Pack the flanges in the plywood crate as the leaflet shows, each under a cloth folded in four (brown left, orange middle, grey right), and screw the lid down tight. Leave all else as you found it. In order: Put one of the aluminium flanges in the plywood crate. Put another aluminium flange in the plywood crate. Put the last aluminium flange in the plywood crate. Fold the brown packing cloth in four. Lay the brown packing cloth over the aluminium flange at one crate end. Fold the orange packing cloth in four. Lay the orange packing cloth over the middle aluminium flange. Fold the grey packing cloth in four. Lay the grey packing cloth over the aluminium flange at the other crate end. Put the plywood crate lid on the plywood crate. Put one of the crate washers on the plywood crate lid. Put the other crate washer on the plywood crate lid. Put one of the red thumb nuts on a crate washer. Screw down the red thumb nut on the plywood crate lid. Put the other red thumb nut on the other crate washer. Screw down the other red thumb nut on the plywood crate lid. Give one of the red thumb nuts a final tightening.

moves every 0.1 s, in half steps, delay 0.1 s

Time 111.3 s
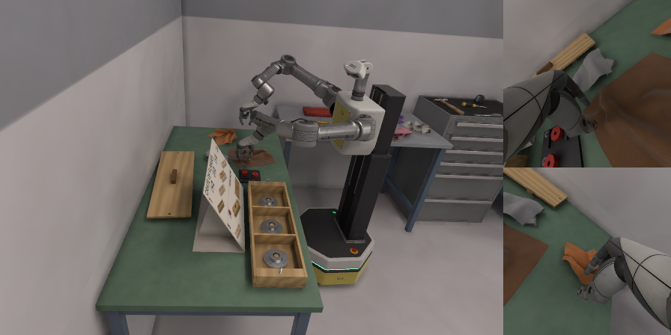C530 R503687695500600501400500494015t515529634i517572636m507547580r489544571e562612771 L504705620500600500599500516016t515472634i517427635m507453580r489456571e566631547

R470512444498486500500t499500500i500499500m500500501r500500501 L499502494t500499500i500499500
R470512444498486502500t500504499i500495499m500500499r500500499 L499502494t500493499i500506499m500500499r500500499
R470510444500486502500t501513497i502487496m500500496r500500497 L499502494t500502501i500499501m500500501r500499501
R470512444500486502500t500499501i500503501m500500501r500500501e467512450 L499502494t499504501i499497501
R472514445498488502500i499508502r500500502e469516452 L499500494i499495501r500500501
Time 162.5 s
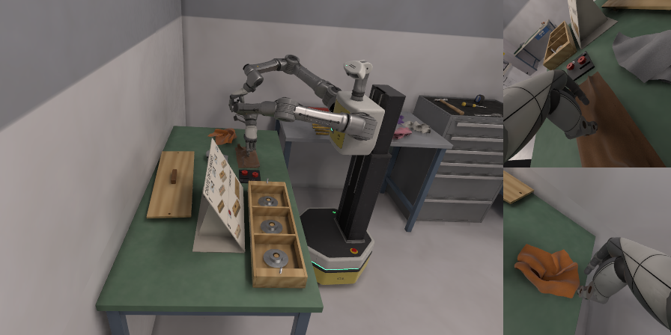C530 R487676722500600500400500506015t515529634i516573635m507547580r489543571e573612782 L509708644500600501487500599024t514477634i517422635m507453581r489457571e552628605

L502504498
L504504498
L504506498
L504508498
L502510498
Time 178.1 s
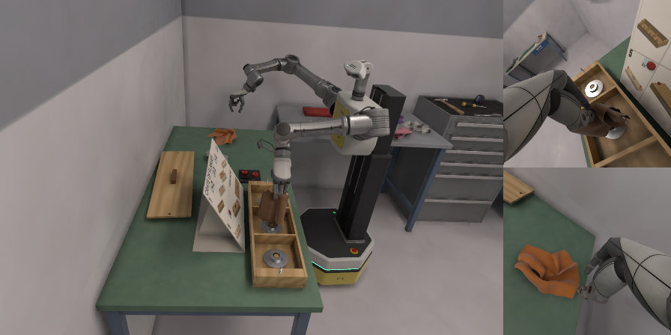C530 R487675721500600501400500506015t515529634i516573635m507547580r489543571e573612782 L536675496499600500496500600000t517457633i518441634m507451568r489454560e620602516

Lt503474488
Lt503474488
Lt503474488
Lt503474488
Lt503474488
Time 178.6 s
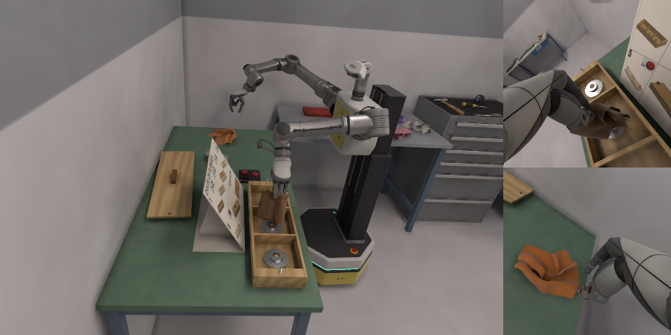C530 R487675721500600501400500506015t515529634i516573635m507547580r489543571e573612782 L536674496500600500496500600000t517457633i518441634m507451568r489454560e620602516

Lt503474488
L502500500t503474488
L502502496t503474488
L503502492t503474488
L504504486t503474488
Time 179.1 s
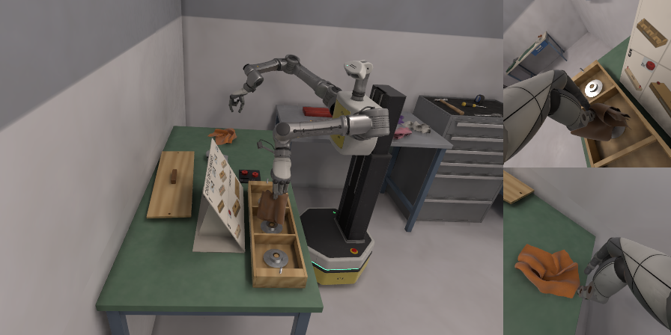C530 R487675721500600501400500506015t515529634i516573635m507547580r489543571e573612782 L536675495500600500496500600000t517457633i518441634m507451568r489454560e620602516

L504508482t503474488
L502512478t503474488e494516495
L503512474t503474488
L505514472t503474488
L505514472498500500500t503474488
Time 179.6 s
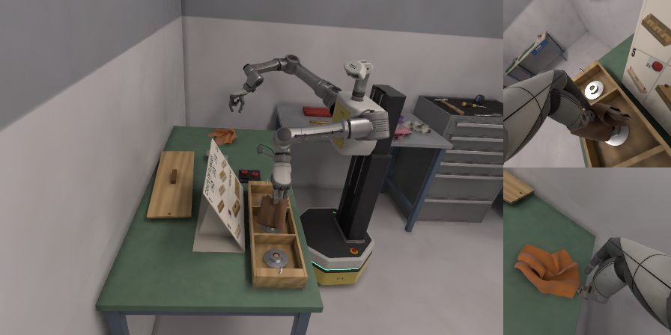C530 R487675721500600501400500506015t515529634i516573635m507547580r489543571e573612782 L536678489500600501496499600000t517457633i518441634m507451568r489454560e620605514

L505514472t503474488
L503512472t503474488
L503512472t503474488
L503512472t503474488
L503512472t503474488
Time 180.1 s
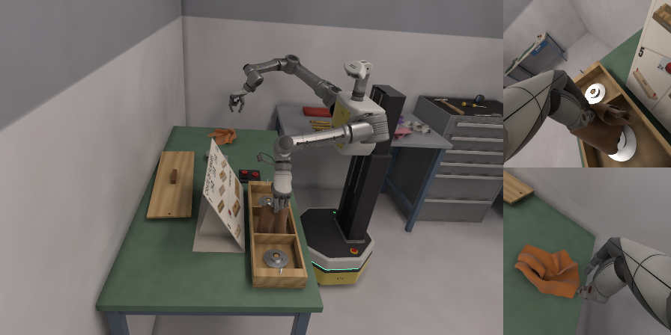C530 R487675721500600501400500506015t515529634i516573635m507547580r489543571e573612782 L536683481500600500496500600000t517457633i518441634m507451568r489454560e620608514

L503512472t503474488
L503512472t503474488
L505512472t503474488
L503510472t503474488
L505510472t503474488
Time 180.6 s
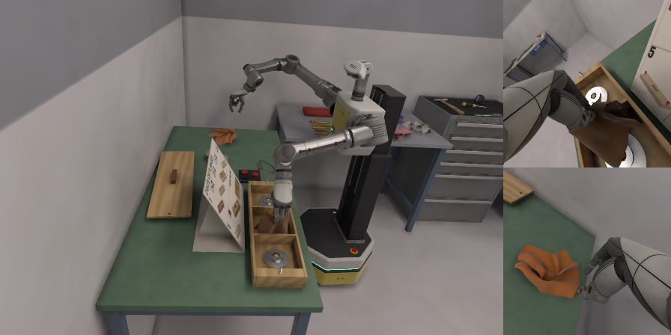C530 R487675721500600501400500506015t515529634i516573635m507547580r489543571e573612782 L537687473500600500496500600000t517457633i518441634m507451568r489454560e619610513

L503508472t503474488
L503508472t503474488
L503510472t503474488
L503510472t503474488
L503510472t503474488
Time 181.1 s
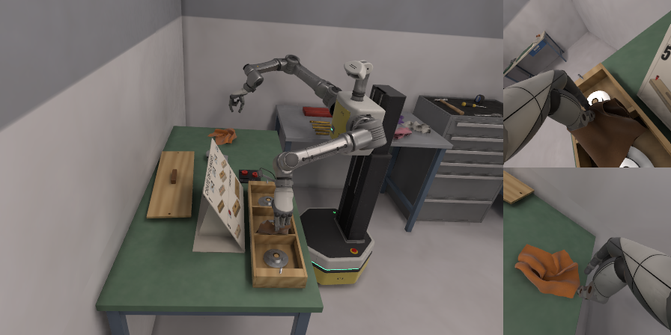C530 R487675721500600501400500506015t515529634i516573635m507547580r489543571e573612782 L537690465500600500496500600000t517457633i518441634m507451568r489454560e617613513

L503508472t503474488
L505508470t503474488
L503508470t503474488
L503510472t503474488
L503508474t503474488
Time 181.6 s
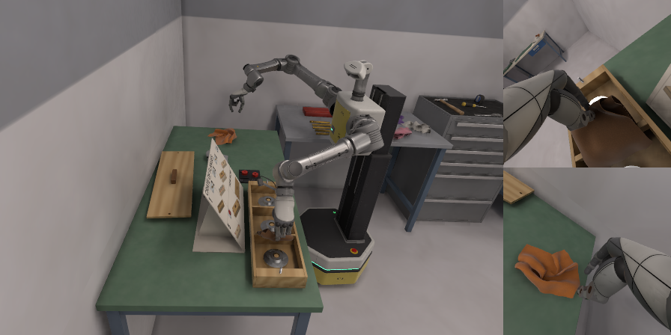C530 R487675721500600501400500506015t515529634i516573635m507547580r489543571e573612782 L537693457500600500496500600000t517457633i518441634m507451568r489454560e615616512

L505506476t503474488
L504504480t503474488
L504502486t503474488
L503500492t503474488
L502500498t503474488
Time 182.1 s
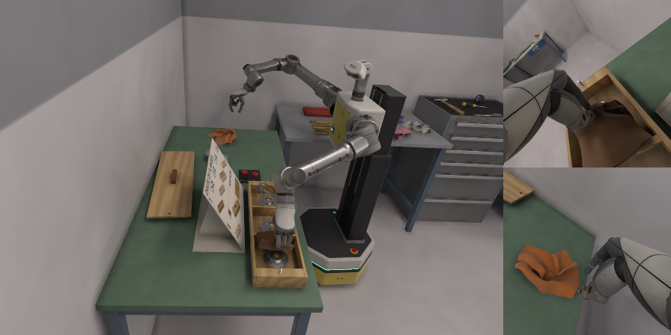C530 R487675721500600501400500506015t515529634i516573635m507547580r489543571e573612782 L538695451500600500496500600000t517457633i518441634m507451568r489454560e613619512

Lt503474488
Lt503474488
Lt503474488
Lt503474488
Lt503474488
Lt503474488
Lt503474488 E504499
Lt503474488 E523497
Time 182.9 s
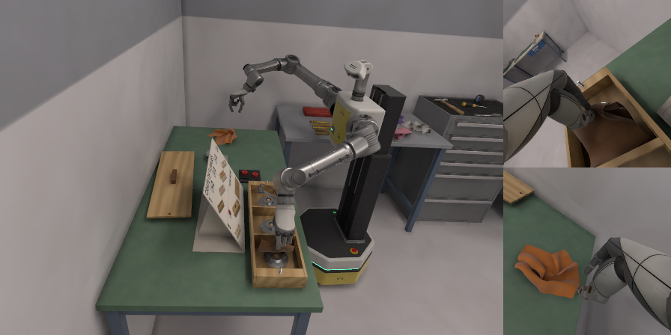C530 R487675721500600501400500506015t515529634i516573635m507547580r489543571e573612782 L538696451500600500496500600000t517457633i518441634m507451568r489454560e613619512

Lt503474488 E554495
Lt503474488 E588492
Lt503474488 E613489
Lt503474488 E622488
Lt503474488 E613489
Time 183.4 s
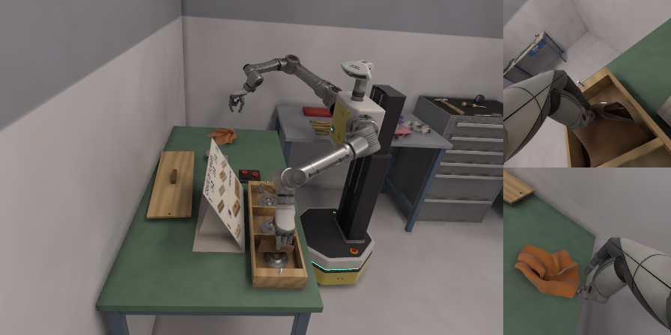C530 R487675721500600501400500506015t515529634i516573635m507547580r489543571e573612782 L538696451500600500496500600000t517457633i518441634m507451568r489454560e613619512

Lt503474488 E587492
Lt503474488
Lt503474488
Lt503474488
Lt503474488
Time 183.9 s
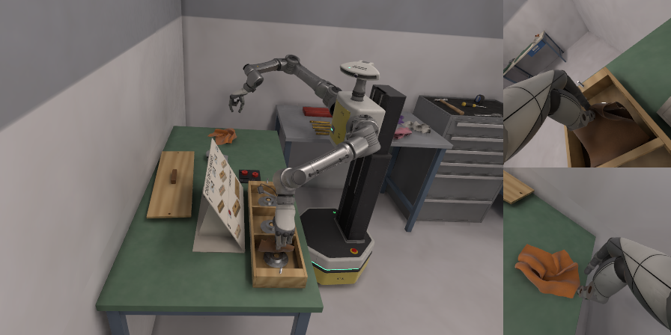C530 R487675721500600501400500506015t515529634i516573635m507547580r489543571e573612782 L538696451500600500496500600000t517457633i518441634m507451568r489454560e613619512

Lt503474488
Lt503474488
Lt503474488
Lt503474488
L503498500t503474488
L502500496t503474488
L502504493t503474488
L502506490t503474488
L502506487t503474488
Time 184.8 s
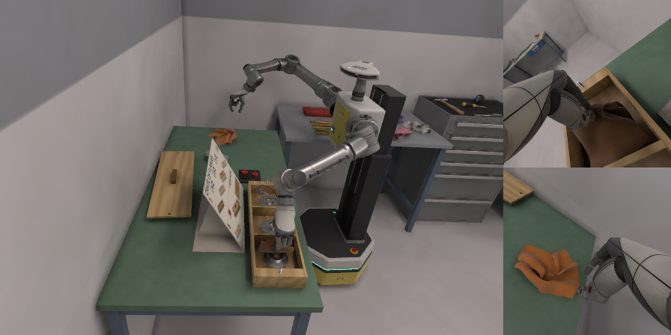C530 R487675721500600501400500506015t515529634i516573635m507547580r489543571e573612782 L538697449500600500496500600000t517457633i518441634m507451568r489454560e612620512

L504508486t503474488
L504510486500502500500t503474488
L504510483t503474488
L504510483t503474488
L504510486t503474488
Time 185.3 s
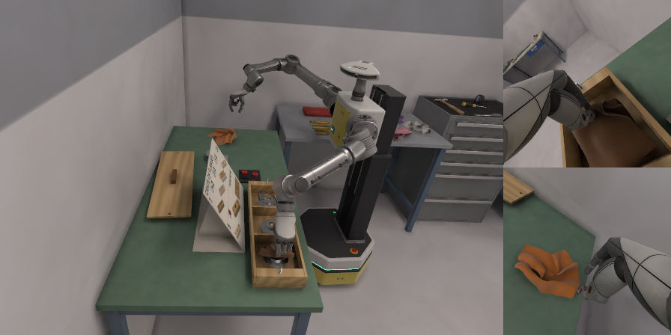C530 R487675721500600501400500506015t515529634i516573635m507547580r489543571e573612782 L538700445500600500496500600000t517457633i518441634m507451568r489454560e610624512

L504510489t503474488
L502510490t503474488
L502510490t503474488
L502508493t503474488
L503506495t503474488
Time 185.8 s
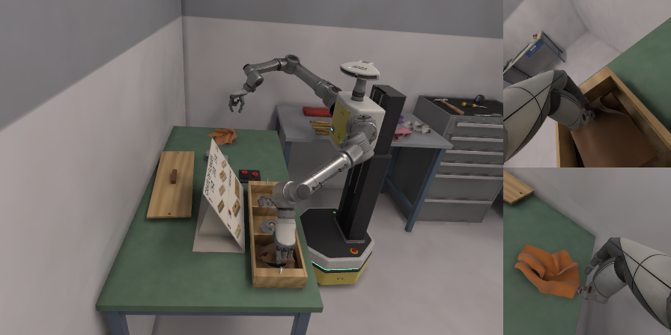C530 R487675721500600501400500506015t515529634i516573635m507547580r489543571e573612782 L538704441500600500497500600000t517457633i518441634m507451568r489454560e608628512

L502504499t503474488
Lt503474488
Lt503474488
Lt503474488
Lt503474488
Lt503475489i505523489
L503496503t501485494i503514494m500502503r500501503
Lt499501500i500499500m500503506r500503507
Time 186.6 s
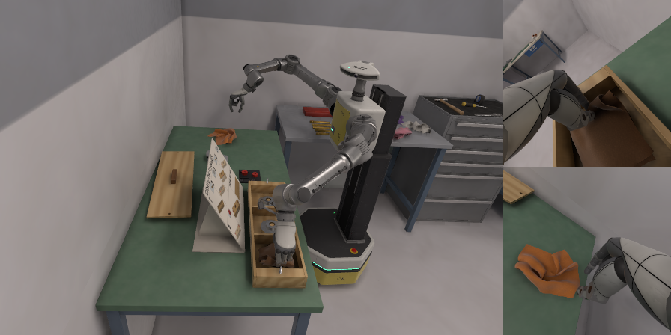C530 R487675721500600501400500506015t515529634i516573635m507547580r489543571e573612782 L538705440500600500497500600000t517457633i518441634m507451568r489454561e608628512

Lt498510501i498491501m500501510r500502507
Lt498512502i498490502m500500508r500501506
Li498491502r500500505
Lt498509502i499497501m500500502
Lt498510502m500500502
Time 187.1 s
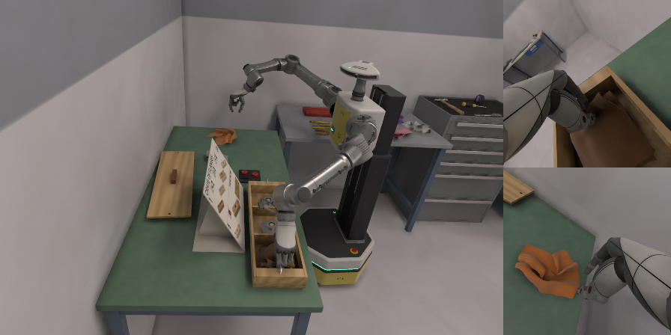C530 R487675721500600501400500506015t515529634i516573635m507547580r489543571e573612782 L538705440500600500496500600004t517462633i516431636m507453579r489456570e608628512

Lt498511502
L501498507t498512502i500501500
L501498510t498513502
Lt498513502
L499500511t497514502
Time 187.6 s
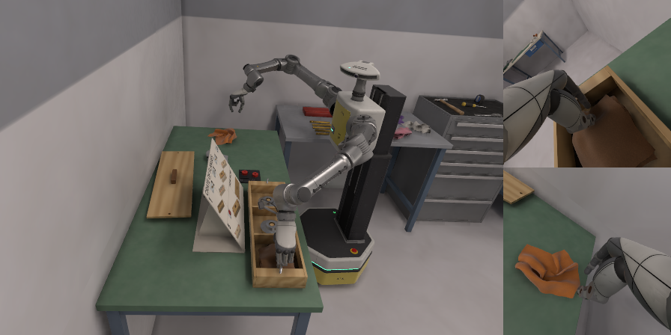C530 R487675721500600501400500506015t515529634i516573635m507547580r489543571e573612782 L539704440500600500496500600004t516463633i516432636m507453580r489456571e608628512

L499500511t497515502
L499500511t497516502
Lt497517503
Lt497515503i500499500
Lt497515503
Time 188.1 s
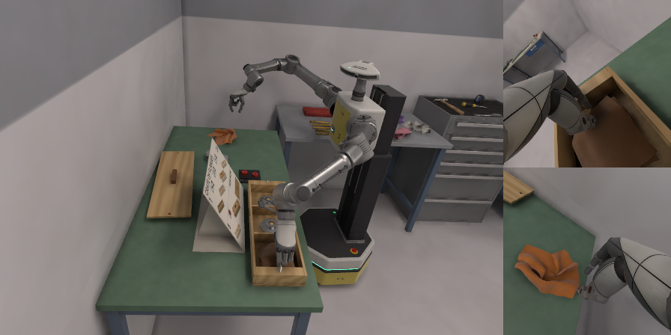C530 R487675721500600501400500506015t515529634i516573635m507547580r489543571e573612782 L539704441500600500496500600007t516466634i517433635m507453580r489456571e609628512

Lt497516502
L500500506
L499494508i499498500
L499488508t497516502i499497500
L500478506t499509501i500499500
L501468504t501497500
